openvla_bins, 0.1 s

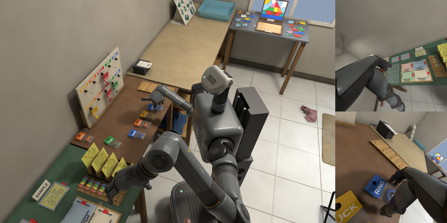R -79 -37 1843, -1 70 72, 18 -70 69, 74, tips 17 1 124, 28 91 125, 6 91 124, -17 93 121. L -120 248 795, -1 70 71, 99 -10 11, 96, tips 17 13 122, 29 -106 123, 6 -107 125, -18 -107 121. Base. Camera 2098, 1 -70 -71

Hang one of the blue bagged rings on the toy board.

128 129 129 128 128 128 175 128 130 128 128 127 128 128 127 128 127 126 128 128 128 128 128 128 128 255 128 128 128 128 128 128 128 128 128 128 128 128 128 128 128
